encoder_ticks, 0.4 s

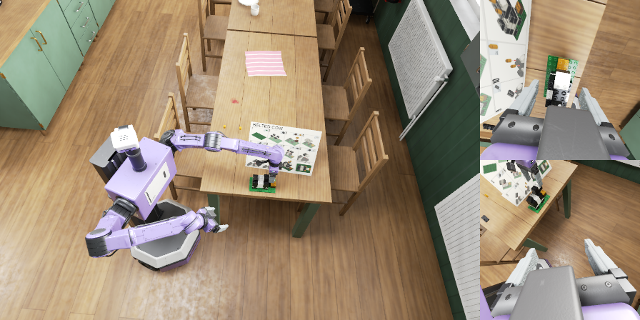R joints 158 37 42 106 -11 -53 -12, 506 -70 1091, 31 57 -76, 88 -48 0, 94. L joints 122 -2 -30 59 52 -83 18, 627 381 885, 0 0 -100, 34 -94 0, 81. Torso joints 635. Base. Camera 772 -557 2431, -19 51 -84, 91 40 4
3841,2465,2527,3250,1919,1441,1915,94,3441,2024,1705,2720,2637,1109,2248,81,635,0,0,2048

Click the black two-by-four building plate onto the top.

3841,2464,2527,3250,1918,1442,1915,94,3635,1925,1692,3131,2631,1289,2026,84,635,0,0,2048
